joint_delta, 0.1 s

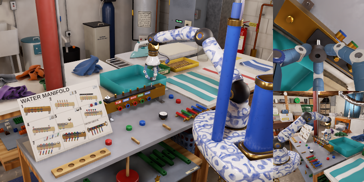R joints -15 46 26 65 -19 73 -85, 563 277 178, -1 1 -100, -56 83 1, 23, tips 0 -21 146, 17 10 146, -16 9 146. Torso joints 580. Base. Camera -1051 790 856, 88 -23 -41, -24 -97 2

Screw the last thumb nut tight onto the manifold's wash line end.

R497496498506496494504486t500513494i486491492m515490492 B500500500
